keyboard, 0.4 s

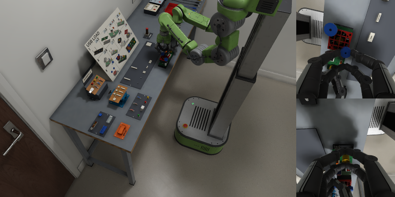R 160 1095 1226, -14 94 -32, 92 1 -40, 0, tips 18 -7 146, 18 6 146, -18 5 143, -18 -8 143. L 97 1066 1161, 0 100 0, -98 0 20, 16, tips 20 16 145, 18 -16 146, -18 -6 145, -18 3 145. Base. Camera 1997, 0 81 58, 100 1 0

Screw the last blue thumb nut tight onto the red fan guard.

R> a2 r7 k1 j1 L> d1 f1 x15 index 1 0 0
